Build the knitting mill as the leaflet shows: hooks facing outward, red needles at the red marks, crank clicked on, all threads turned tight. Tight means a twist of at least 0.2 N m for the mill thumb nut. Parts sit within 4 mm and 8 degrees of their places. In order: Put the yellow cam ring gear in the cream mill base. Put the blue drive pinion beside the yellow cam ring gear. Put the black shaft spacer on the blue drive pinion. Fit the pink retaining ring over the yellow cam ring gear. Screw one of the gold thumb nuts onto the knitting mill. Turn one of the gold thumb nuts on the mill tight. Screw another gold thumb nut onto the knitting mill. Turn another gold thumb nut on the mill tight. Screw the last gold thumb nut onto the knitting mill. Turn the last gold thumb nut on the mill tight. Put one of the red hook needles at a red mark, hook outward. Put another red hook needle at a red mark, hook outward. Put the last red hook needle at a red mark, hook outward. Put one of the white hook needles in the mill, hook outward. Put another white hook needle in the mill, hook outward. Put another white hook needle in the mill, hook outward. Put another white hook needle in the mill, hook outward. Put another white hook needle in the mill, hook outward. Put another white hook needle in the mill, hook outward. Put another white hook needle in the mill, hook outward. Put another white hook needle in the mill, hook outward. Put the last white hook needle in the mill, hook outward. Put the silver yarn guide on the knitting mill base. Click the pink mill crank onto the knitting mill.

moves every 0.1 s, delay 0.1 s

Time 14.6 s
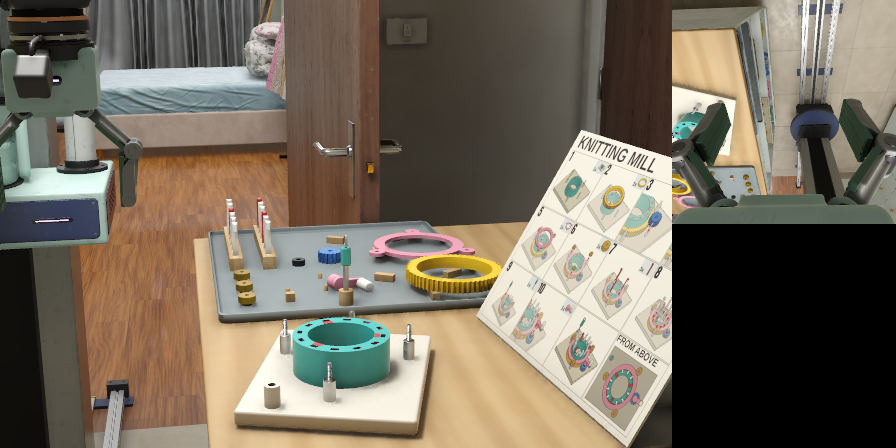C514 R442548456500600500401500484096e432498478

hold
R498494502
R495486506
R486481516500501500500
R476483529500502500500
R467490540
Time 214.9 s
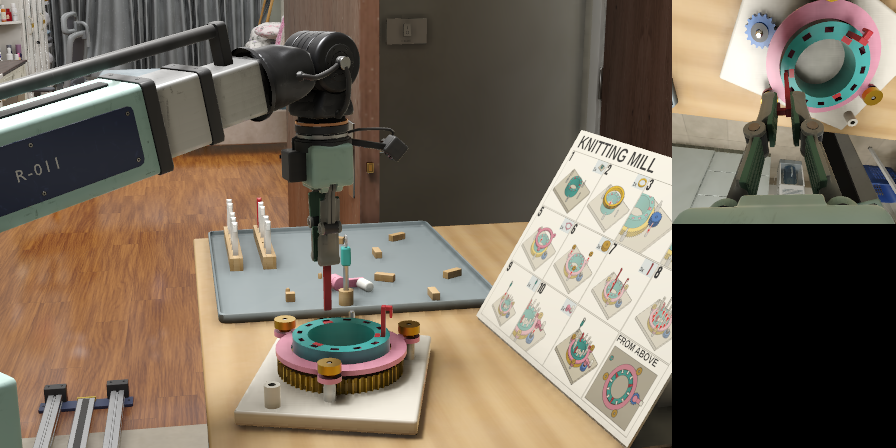C514 R497582542501600499536499407011e477530526

R499507499499500501500
R499507499
R499507499
R499507500
R500506500
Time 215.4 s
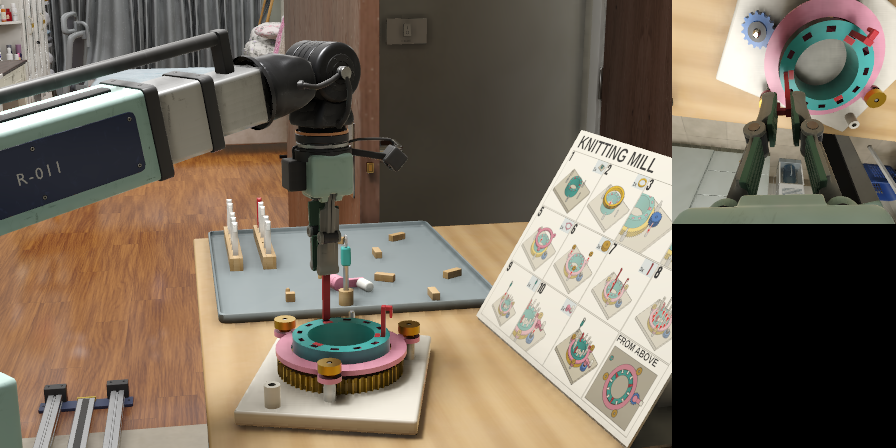C514 R496585541500600499536499407011e477532526

R500506500
R500507500
R500507500
R500507500
R500507500
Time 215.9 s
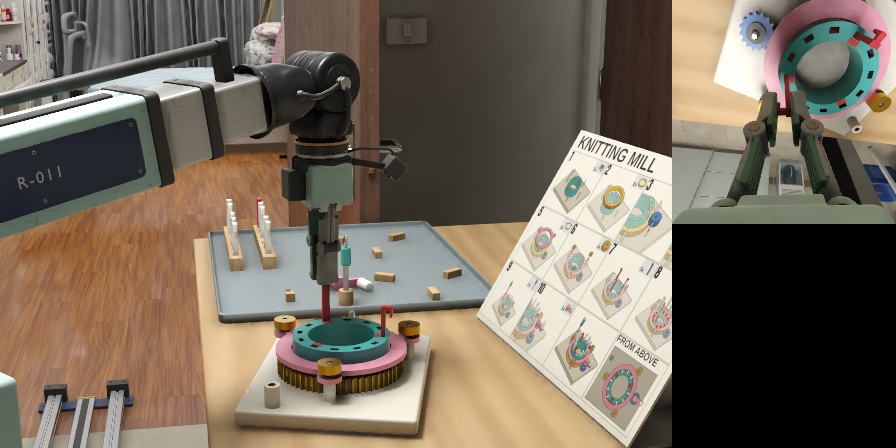C514 R496588541500600499536499407011e477535526

R500507500
R500507500
R500506500
R500507500
R500507500
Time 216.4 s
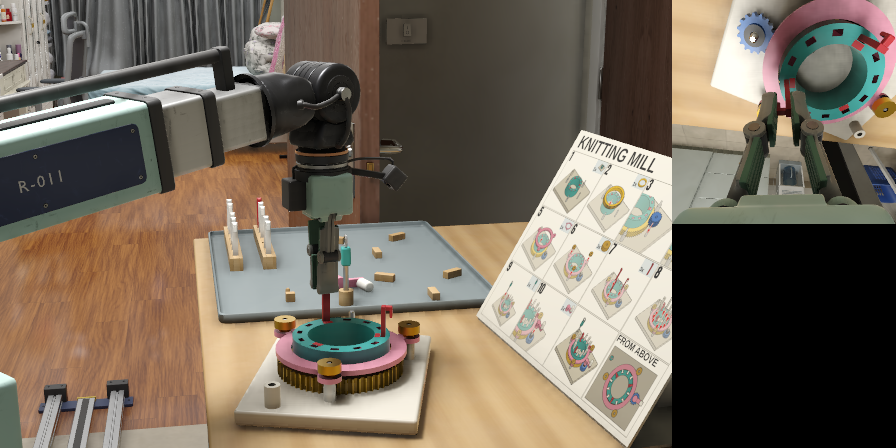C514 R496591541500600499536499407011e477537526

R500507500
R500506500
R500506500
R500507500
R500506500500500500510
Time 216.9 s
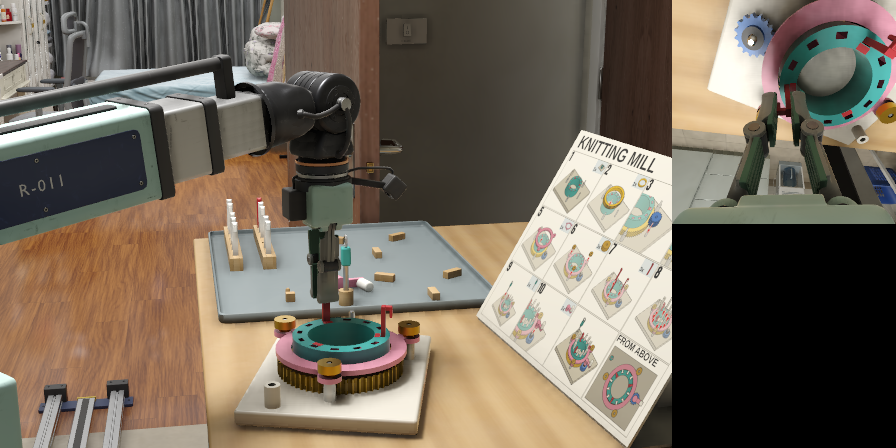C514 R496594541500600499536499407011e477540526

R500504500500500500509
hold
hold
hold
hold
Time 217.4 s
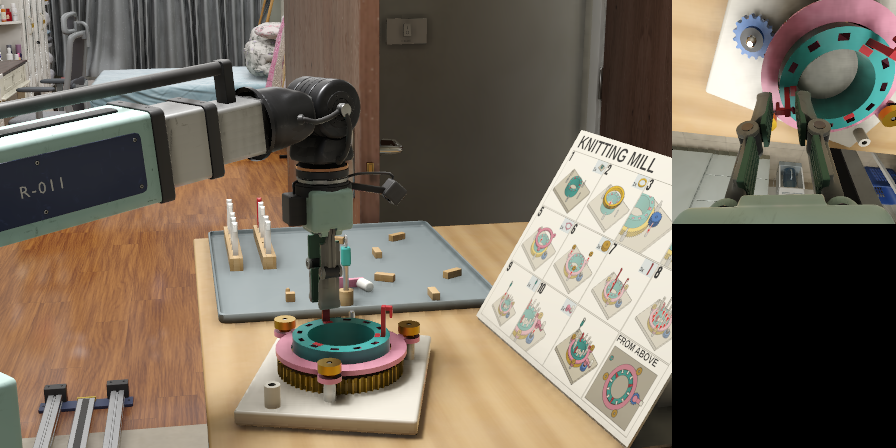C514 R496596541500600499536499407021e477541526

R500488500
R500476503
R497468518
R493470536500501500500
R489480553500502500500
R487491562500503500500
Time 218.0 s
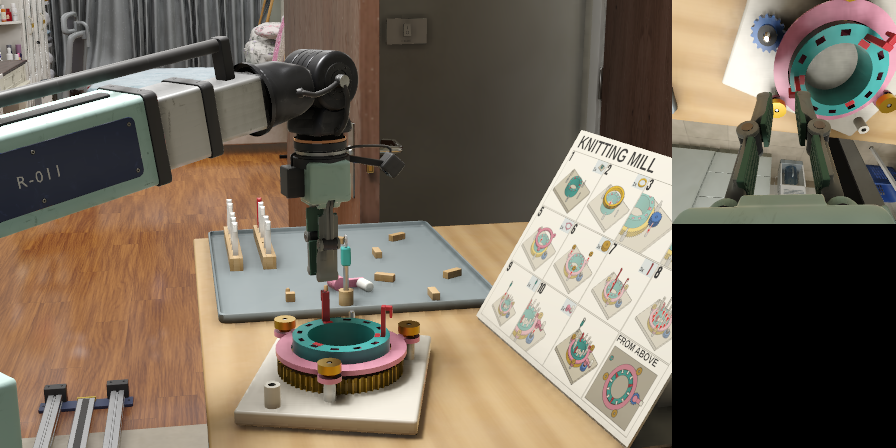C514 R495586546500600499536499407021e477534531

R486498566500503500500
R486501568501503500500
R486502569501503500500
R487502569
R487502568501502500500
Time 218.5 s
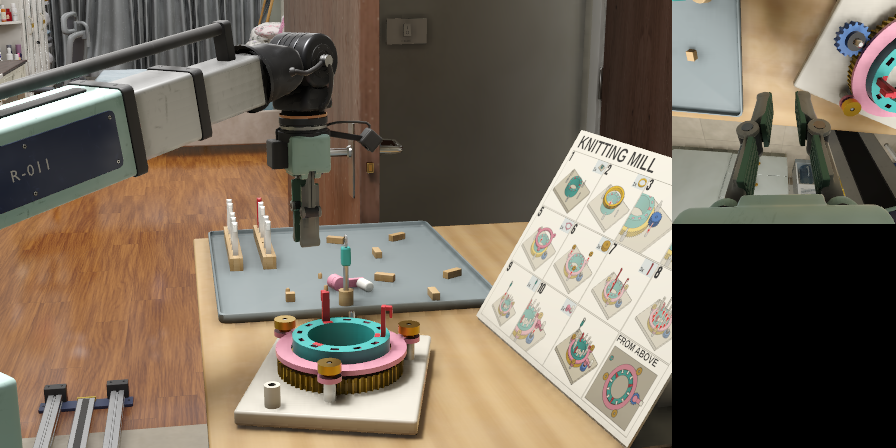C514 R489584575501600499532498405021e473531556

R486501568501503500500
R486501568
R486501568500503501500
R486502568500503501500
R486502568
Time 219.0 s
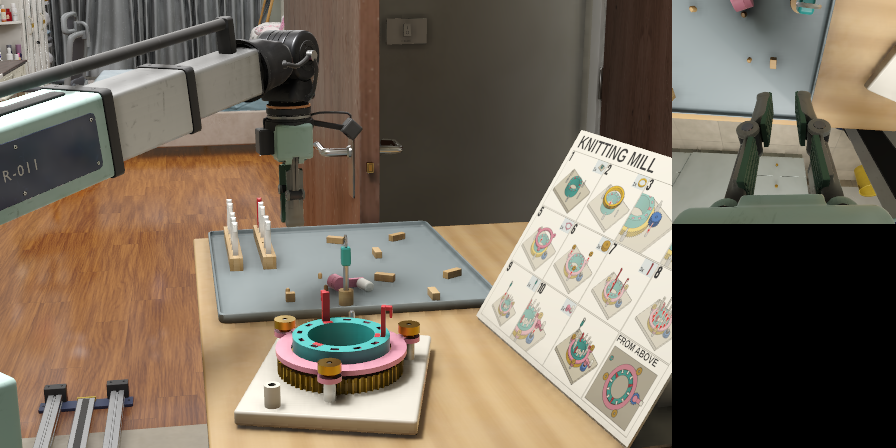C514 R483585604501600499528499404021e470531584

R486502568501503500500
R486502568
R487501568501503500500
R487501569
R486501569501503500500
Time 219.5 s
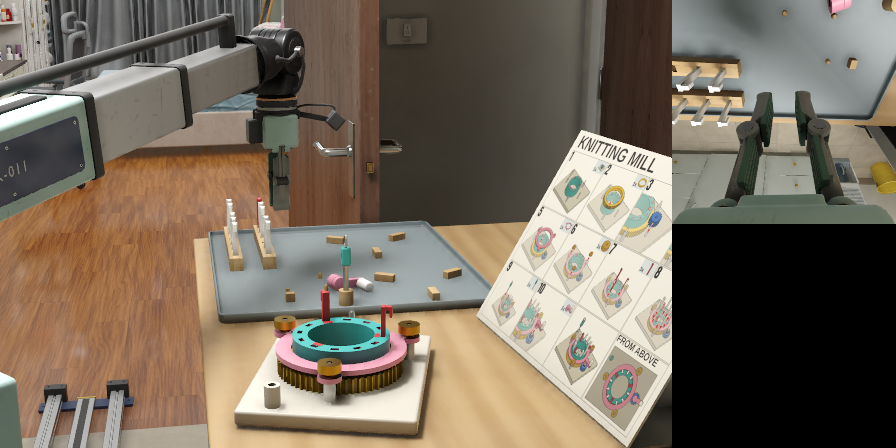C514 R477586634500600499524499403021e466532612

R486502568501503500500
R486502568501503500500
R487501568500503500500
R486501568
R486502568500503500500
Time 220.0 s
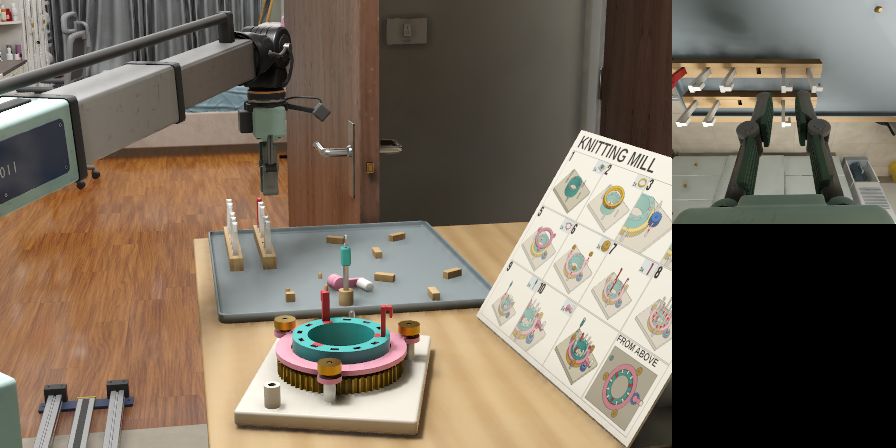C514 R471587664500600499520499402021e462532641

R486505567501503500500
R488509563501503500500
R491517548
R494522530
R497518514
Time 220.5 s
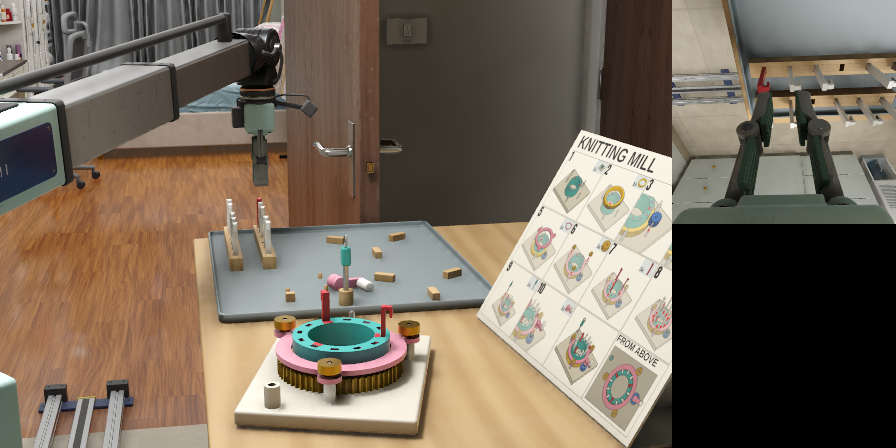C514 R466590692501600499516499401021e458535668

R499510505
hold
hold
hold
R500506500
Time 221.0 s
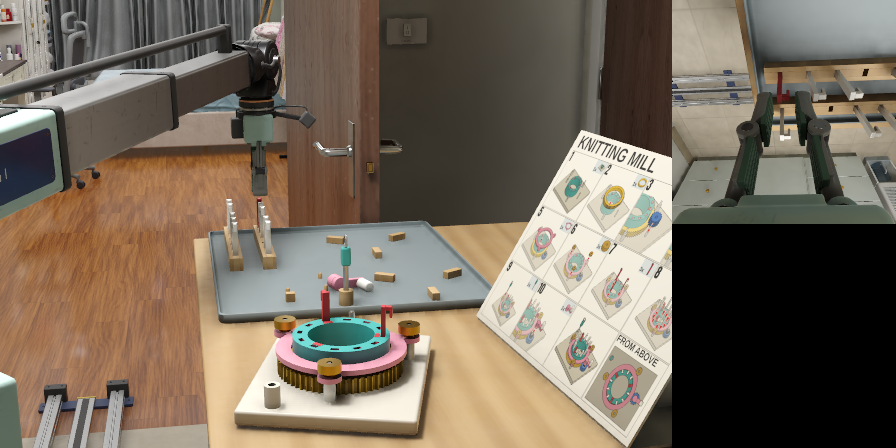C514 R465594695500600500516500401021e457539672

R499512500
R499516500
R499515500
R500511500
R500507500
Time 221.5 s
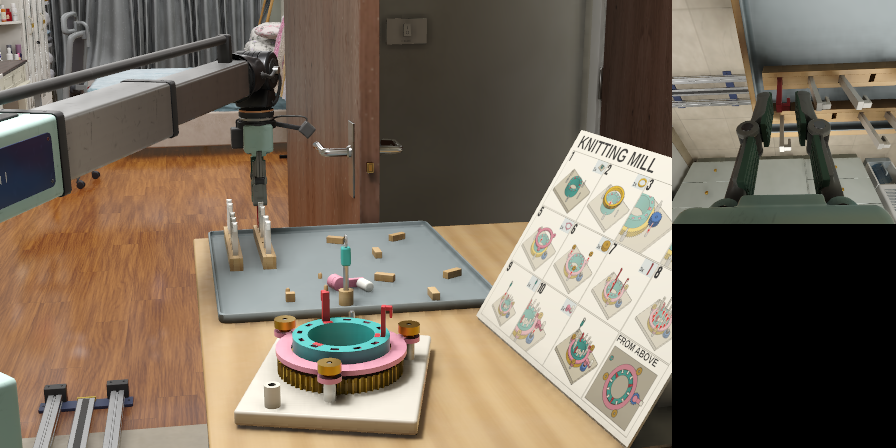C514 R465599695500600500516500401021e457543671

hold
R500502500
R500501500500500500479
hold
hold
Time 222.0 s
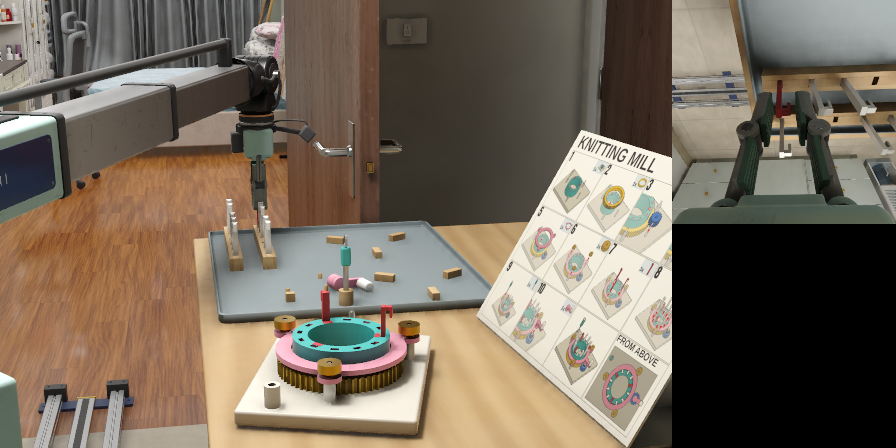C514 R465601695500600500516500401021e457545671

hold
hold
hold
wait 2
R500489500
R500477500
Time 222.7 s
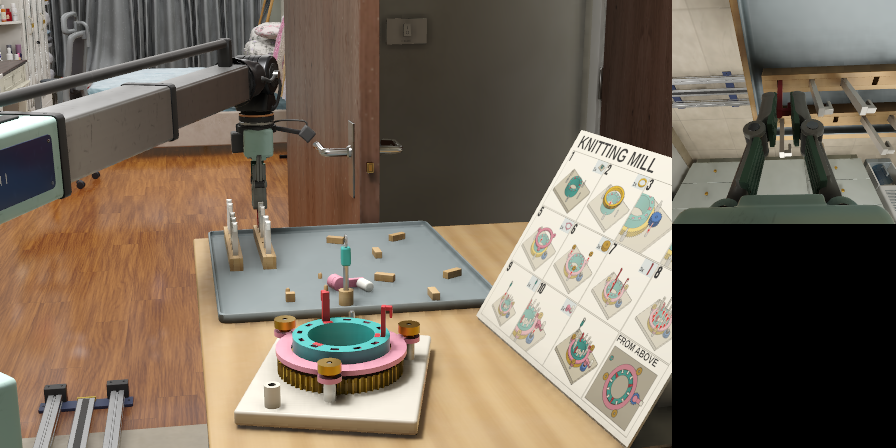C514 R465601695500600500516500401012e457545671

R500464500
R500457498
R502453489
R504453477500501500500
R507461460500504500500
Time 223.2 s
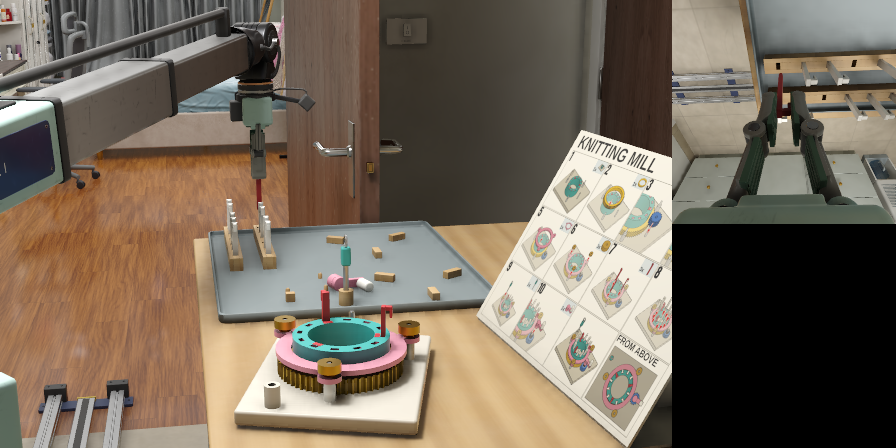C514 R465584693501600500516500401012e457532671

R508472447500508500500
R510484439500510500500
R510492436500510500500
R510496435500510500500
R510498434499509501500
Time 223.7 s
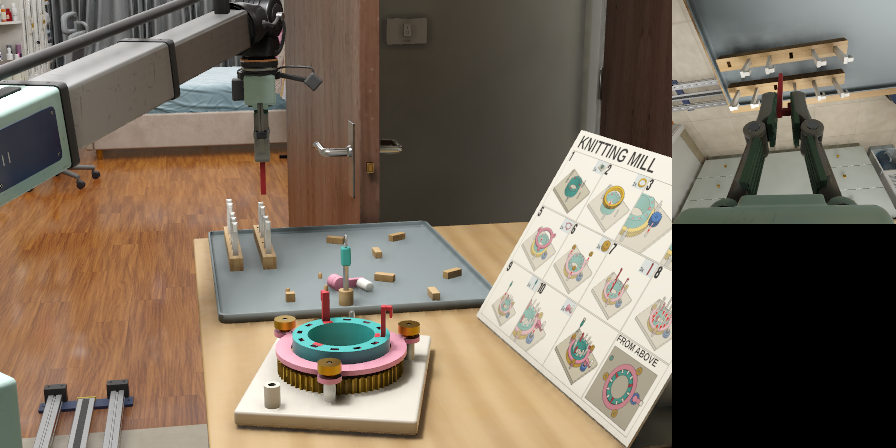C514 R469574670501600500504500400012e460521649

R510499434499509501500
R510499434499509500500
R510499434500509500500
R510499434500509500500
R510499434500509500500
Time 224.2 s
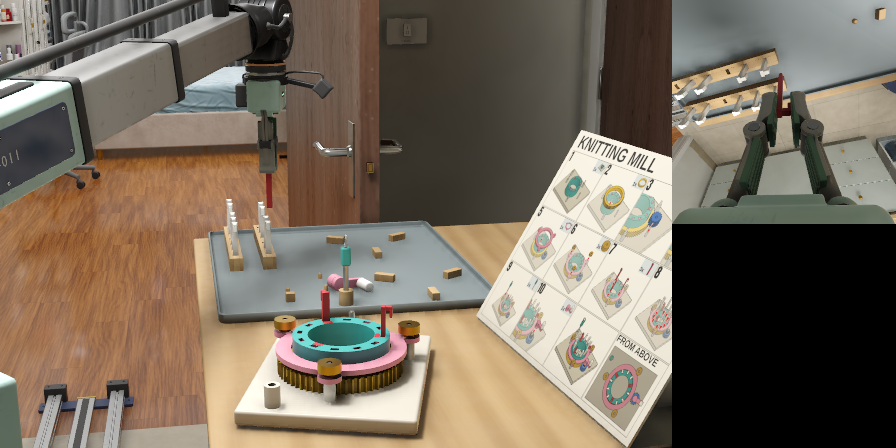C514 R473574641500600500490500401012e463521621

R510499435499509500500
R510498435499509500500
R510498435499509500500
R510499434500509500500
R510499434500509500500
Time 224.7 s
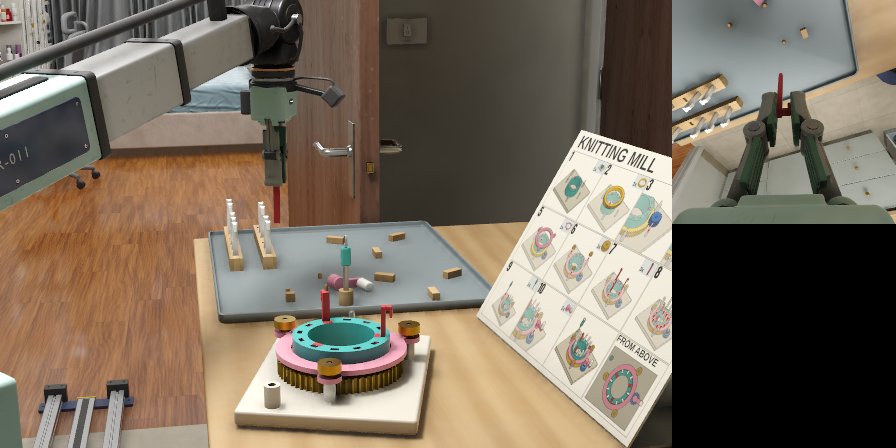C514 R478573612500600500477500403012e466521594

R510499434500509500500
R510498434499509500500
R510499434499509500500
R510499434499509500500
R510499434500509499500
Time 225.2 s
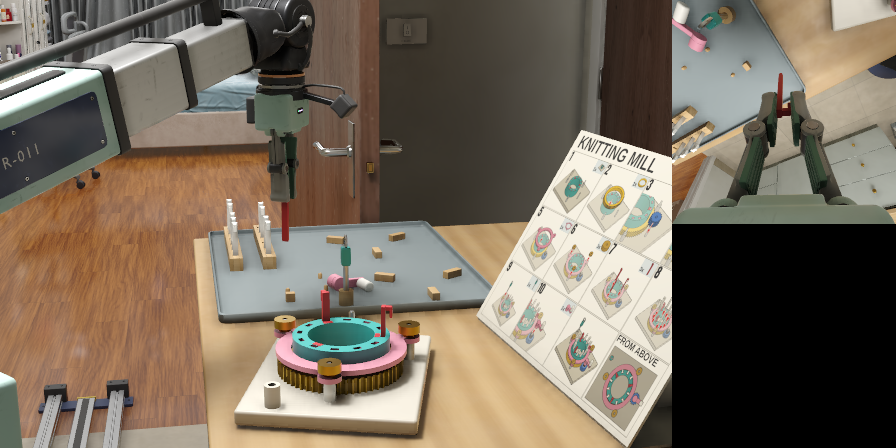C514 R482573583499600500463500407012e468521566

R510498434500509499500
R510498434499509500500
R510499435499508500500
R510499435499508500500
R510499435499509500500
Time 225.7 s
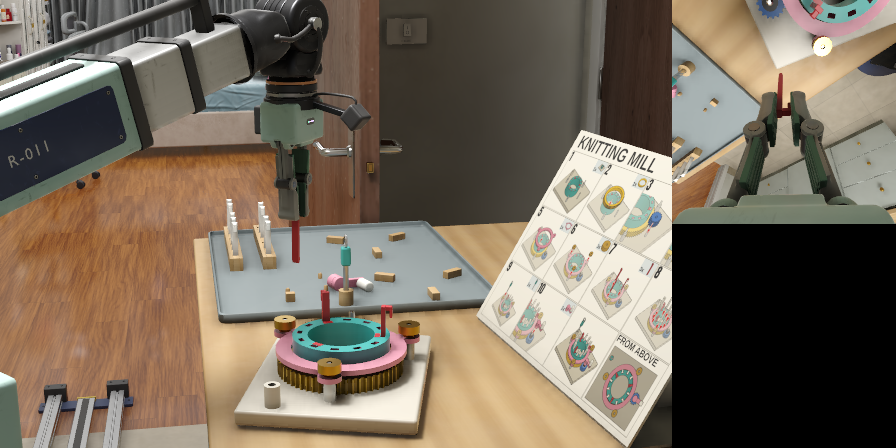C514 R487572555500600500452500413012e470521540

R510499434499509500500
R510501435500509500500
R509509437500509500500
R508517443499508500500
R506525460499506499500
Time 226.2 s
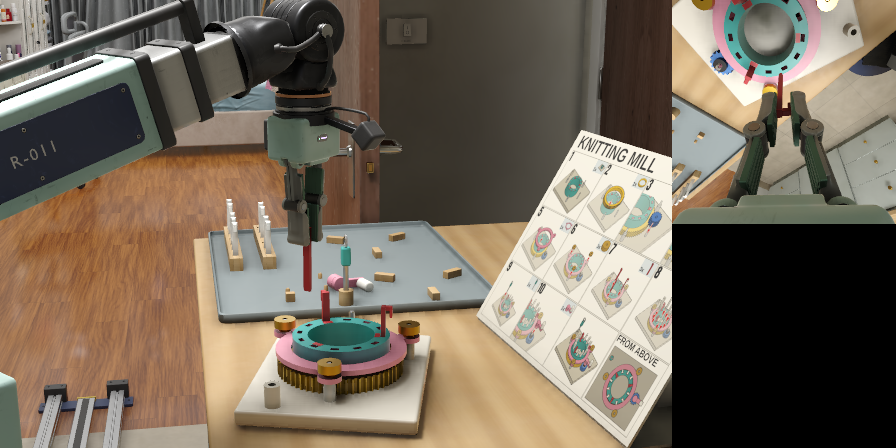C514 R491573527499600501440500420012e472522514

R504528477
R502521491
hold
hold
hold
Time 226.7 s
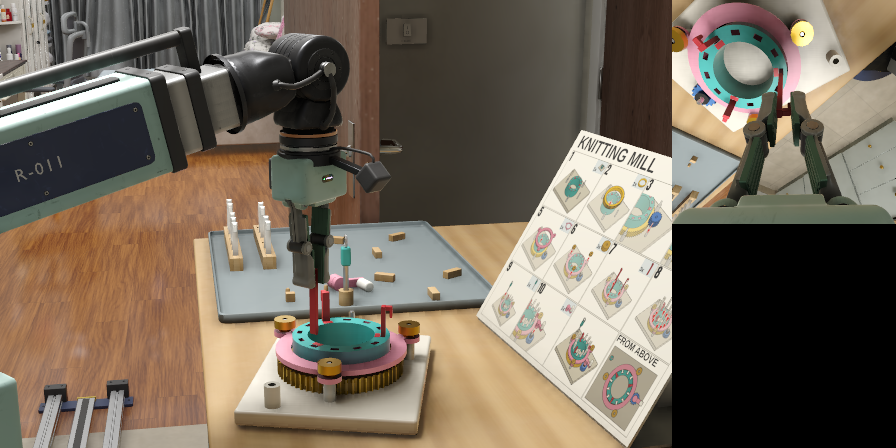C514 R493582518500600500437500422012e472530505

hold
R499502500
R499504500
R500506500
R500506500
R500506500
R500505500
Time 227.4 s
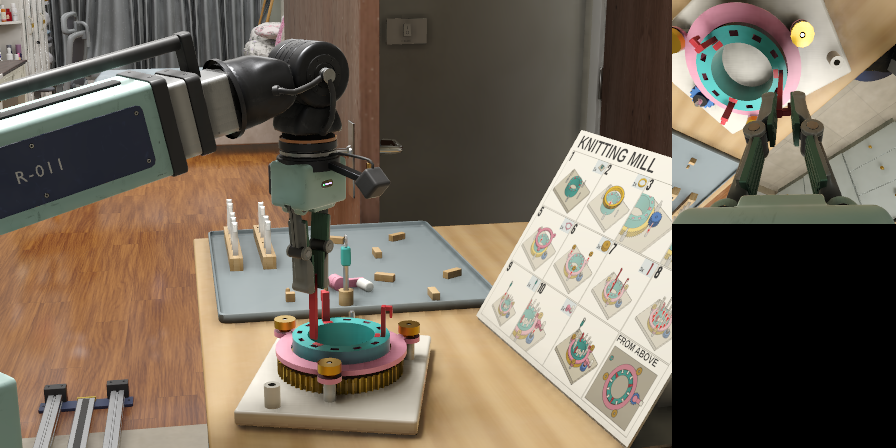C514 R493584518500600500437500422012e472532505

R500506500
R500506500
R500507500
R500507500
R500507500
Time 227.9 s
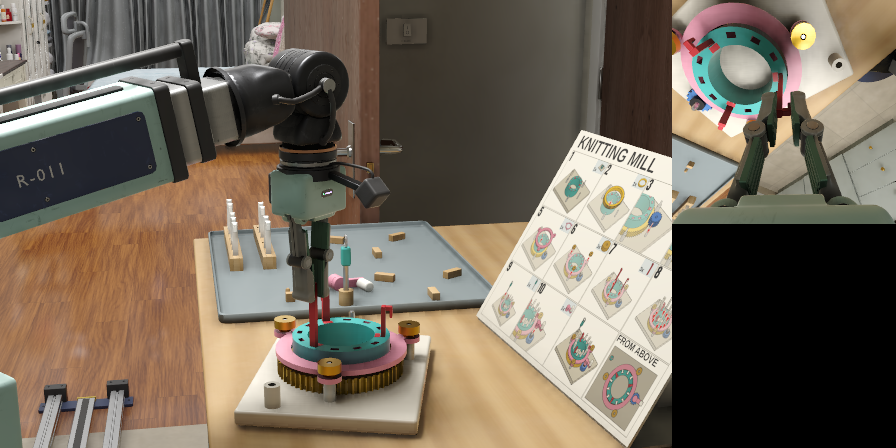C514 R493586518500600500437500422012e472534505

R500507500
R500507500
R500507500
R500506500
R500506500
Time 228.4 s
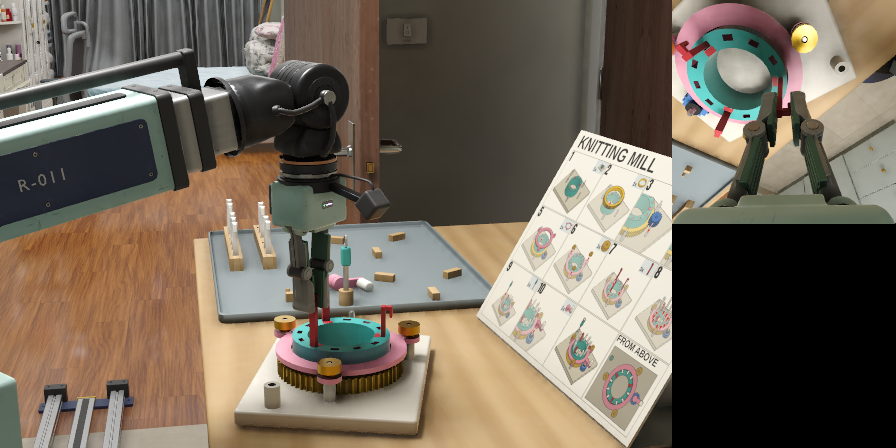C514 R493589518500600500437500422012e472536505

R500507500
R500507500
R500507500
R500506500
R500507500
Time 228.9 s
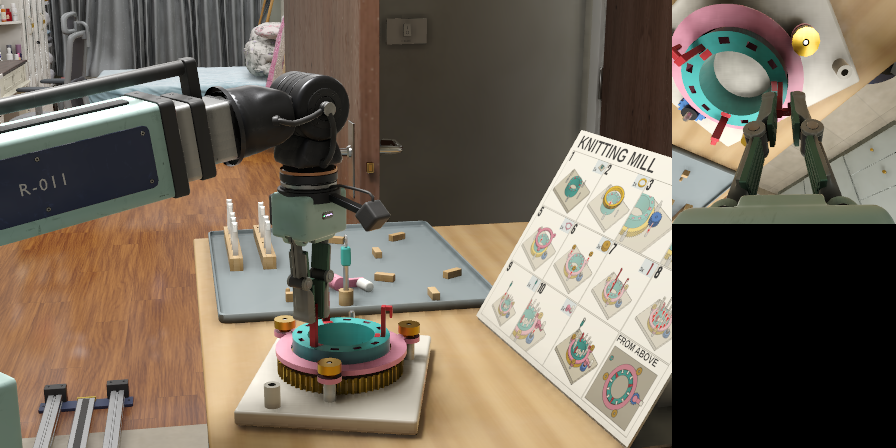C514 R493592518500600500437500422012e472539505

R500507500
R500507500
R500506500500500500510
R500504500500500500509
hold
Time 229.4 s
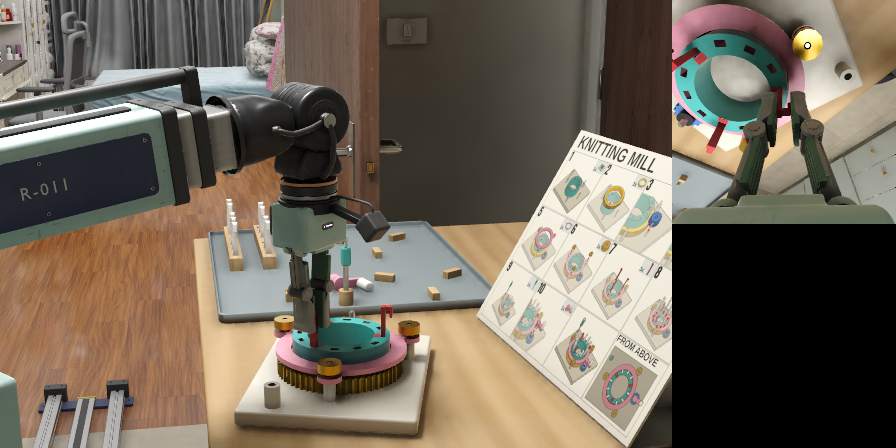C514 R493595518500600500437500422013e472541505

hold
hold
hold
R500488500
R499476504500499500500
R497468519500497500500
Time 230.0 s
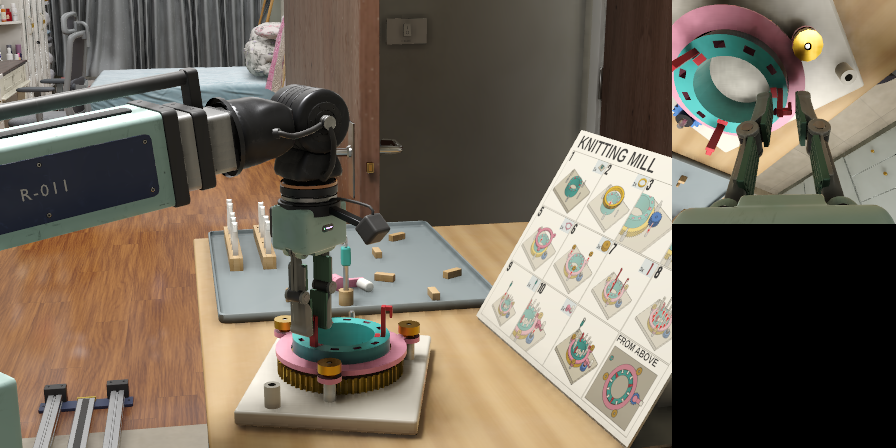C514 R493595518500600500437500422021e472541505

R494471537500493500500
R492481554500490500500
R490491564500488501500
R489499568500488501500
R489501569500488501500
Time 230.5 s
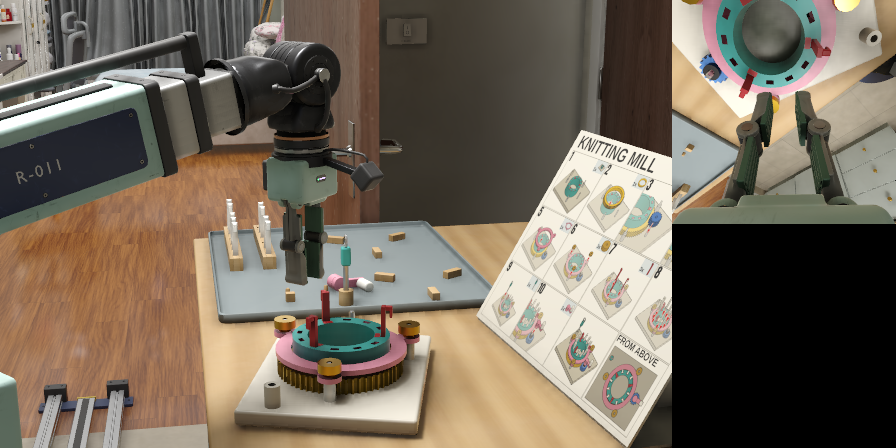C514 R490584534500600500445500416021e471532519

R489502570500488500500
R489502570500487500500
R489502570501487500500
R490502569501487500500
R490501569501488500500
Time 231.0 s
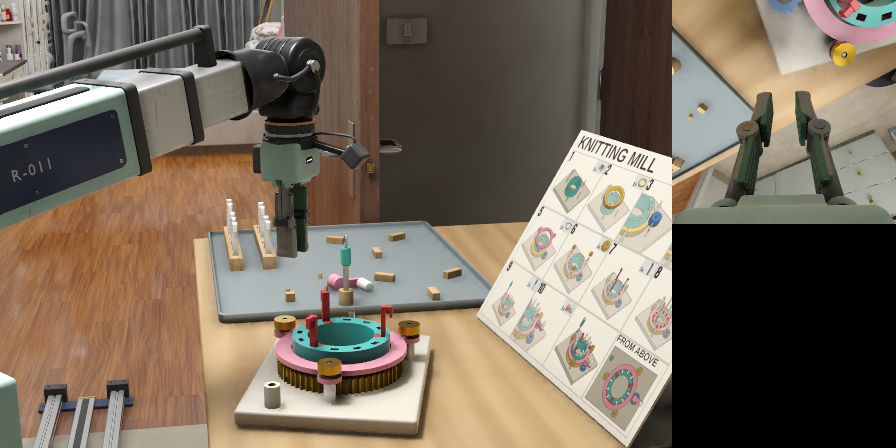C514 R485585565500600499462499407021e469532546

R489502569501488500500
R489502569501487500500
R489502569500487501500
R489501569500487501500
R489501569500488500500
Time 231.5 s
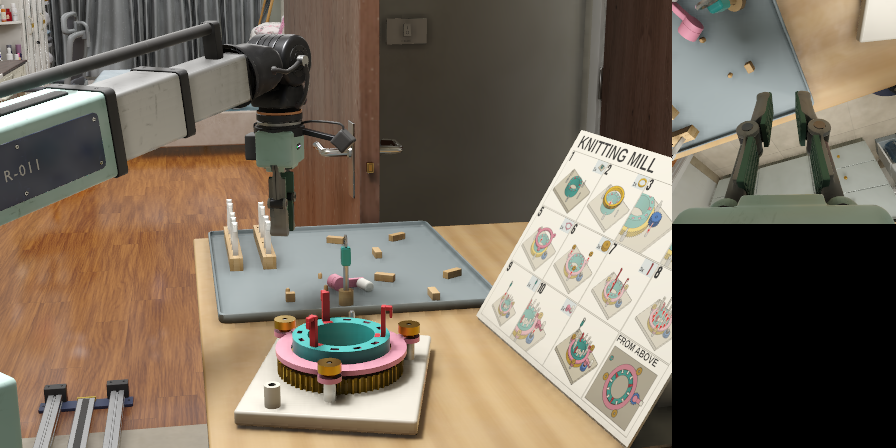C514 R481586595500600499481499402021e467532574

R489501569501488500500
R489502569501488500500
R490502570501487500500
R489502569500487500500
R490504568500487500500
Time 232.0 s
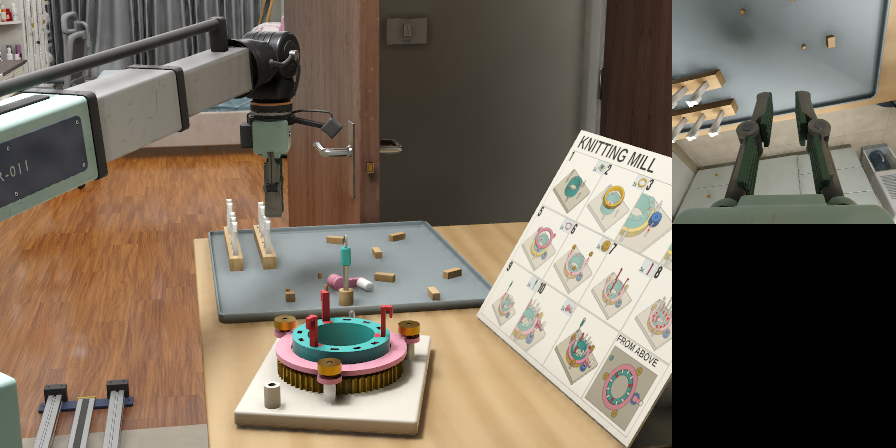C514 R476587625500600499499499400021e465533603

R490509564500487500500
R493517549501491500500
R495523531501495500500
R498519514
hold
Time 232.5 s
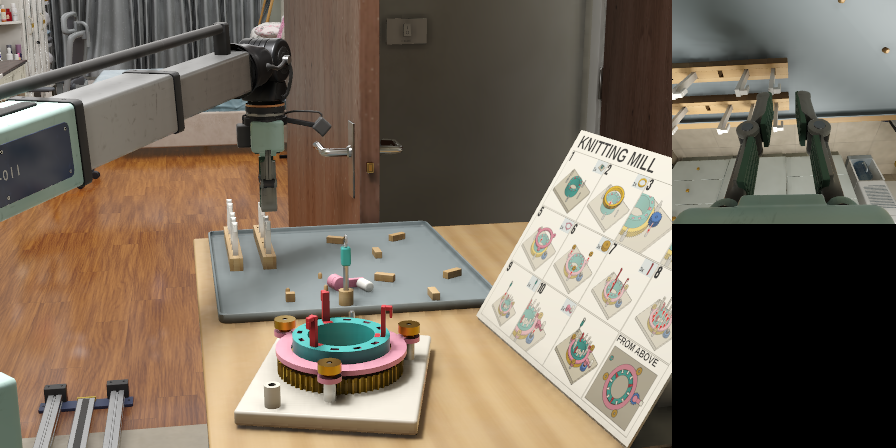C514 R472592649501600499515499401021e462537627

hold
hold
hold
R499507500
R499513500
R499516500
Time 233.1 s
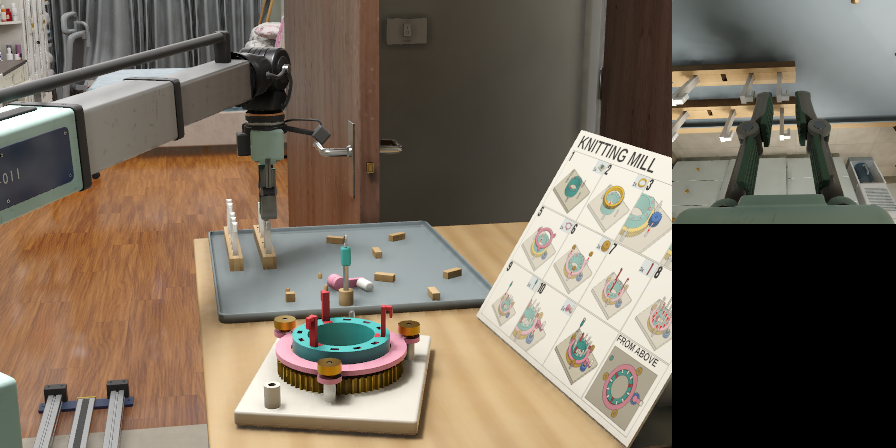C514 R472595651501600500515500401021e462539628

R500515500
R500511500
R500507500
hold
hold
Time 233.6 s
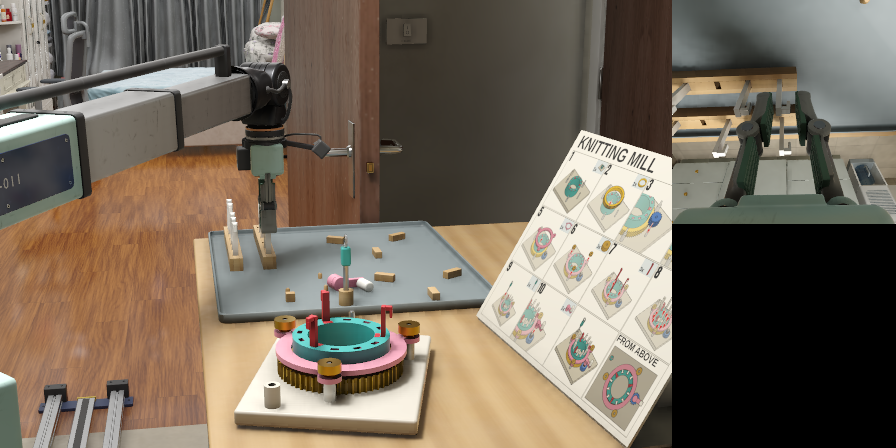C514 R472600651501600500515500401021e462544628

R500500500500500500479
hold
hold
hold
hold
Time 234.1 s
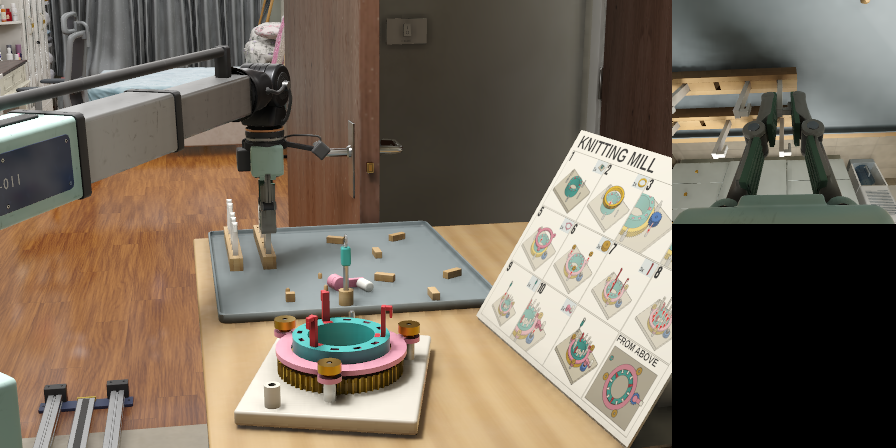C514 R472601651501600500515500401012e462545628

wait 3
R500489500
R500476500
R500463499
R501457496
R505458482500499500500
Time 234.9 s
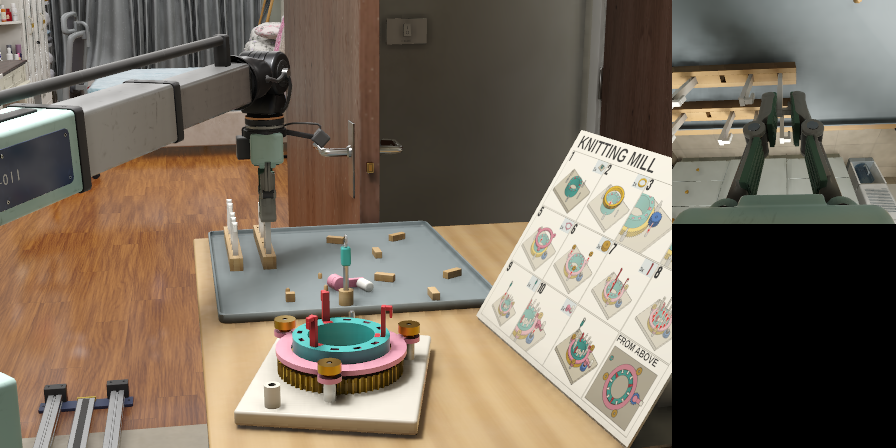C514 R472594651501600500515500401012e462539627

R509461465
R513472448500498500500
R515483439500497501500
R516491436499497500500
R516494435499497500500
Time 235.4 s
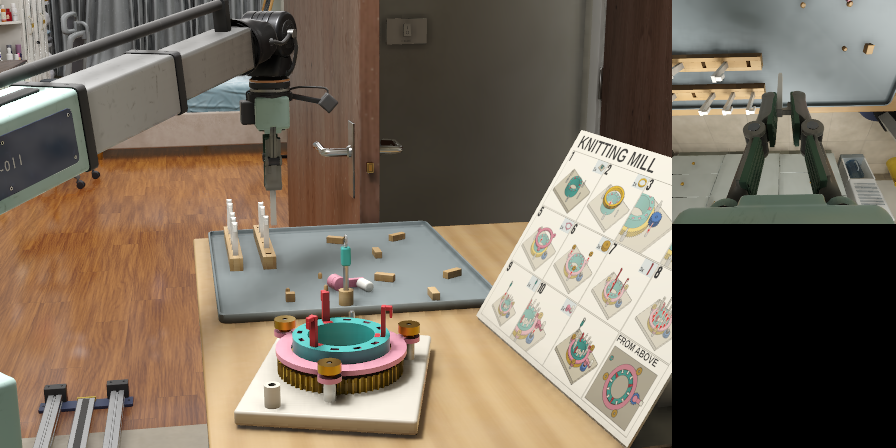C514 R475579635500600500518500402012e465526613

R516495434499497500500
R517495434500497500500
R517495434500497500500
R516495434500497500500
R516495435499497500500
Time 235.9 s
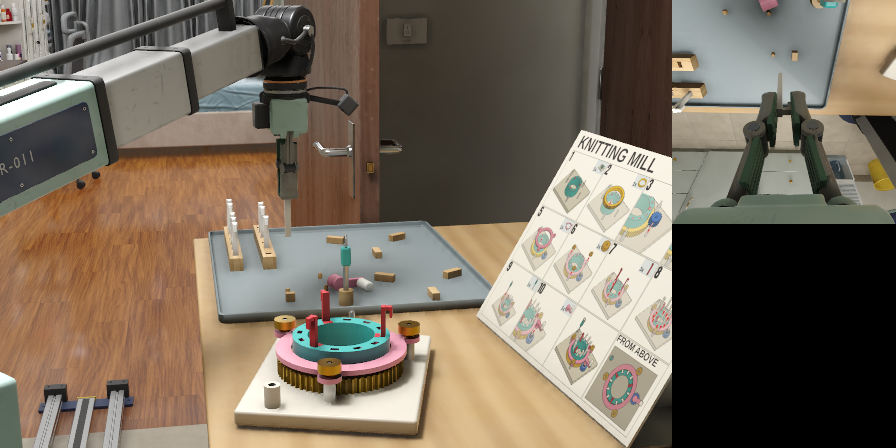C514 R483577607500600500522500403012e470524585

R516495435499497500500
R517495435499497499500
R516495434499497499500
R516495434499497500500
R516495434499497500500
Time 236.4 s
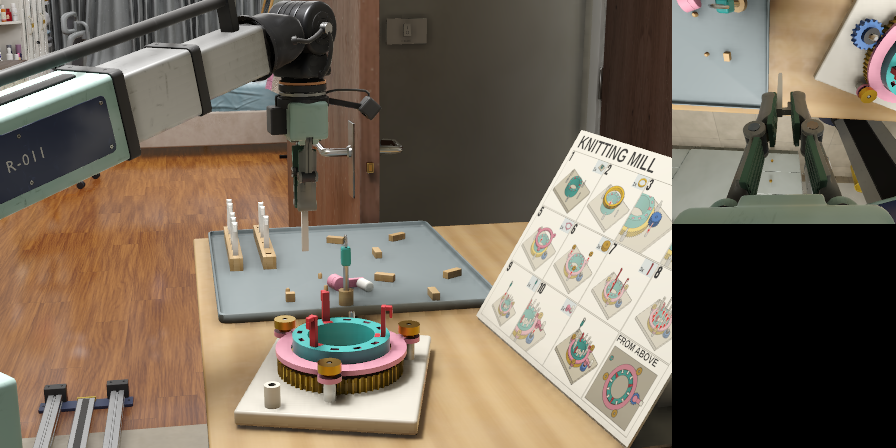C514 R490574578500600500527500404012e475523559

R517495435500497500500
R517495435500497500500
R516495434500497500500
R516495434499497500500
R516496434499497499500
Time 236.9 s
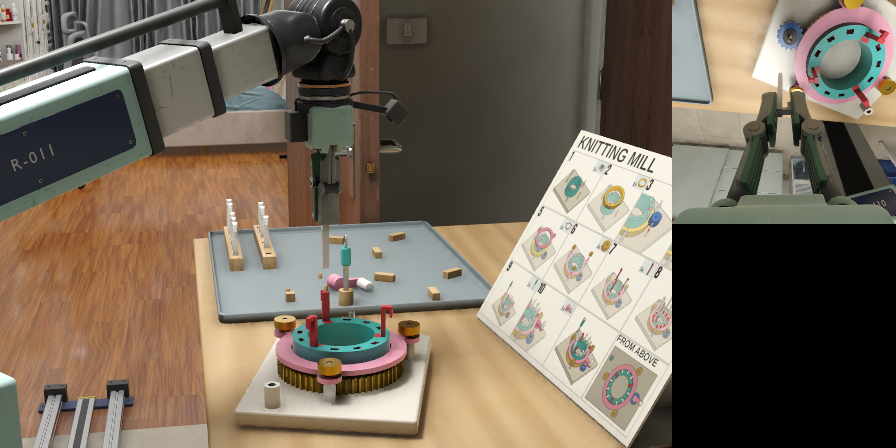C514 R498572549500600500531500405012e480521533

R516499435499497499500
R515509438499497499500
R514519445
R510528461499498500500
R506530478
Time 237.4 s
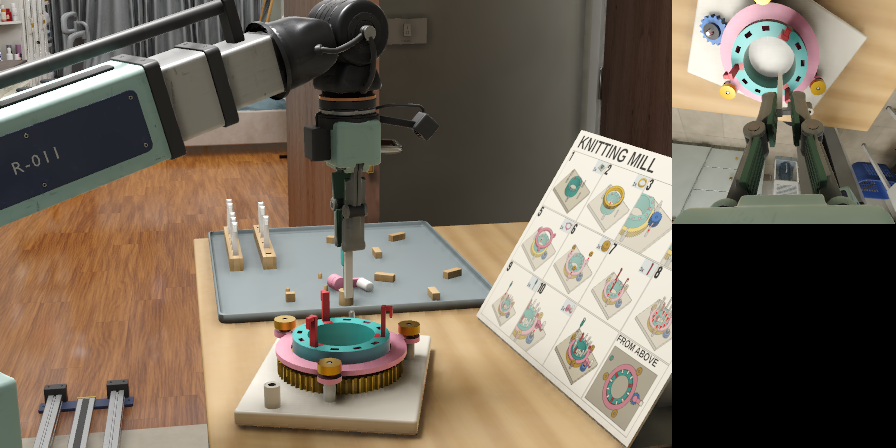C514 R504574522501600500535500406012e483523509

R502522491
hold
hold
hold
hold
